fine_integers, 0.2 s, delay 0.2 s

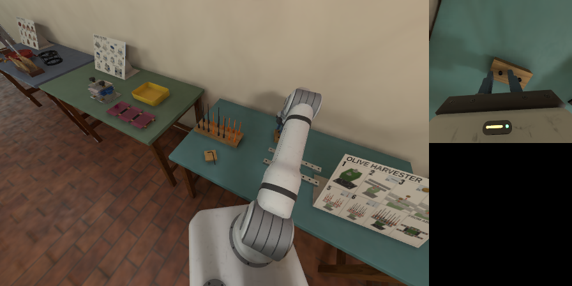R 650 -373 45, 0 -1 -100, -99 -10 0, 32. Base. Camera -1 141 808, 61 -7 -79, -12 -99 0
65045,-37269,4453,23271,-20970,132,3175,0,0,0

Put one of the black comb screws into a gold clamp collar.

65102,-37284,3665,23277,-20970,152,3175,-17,0,1
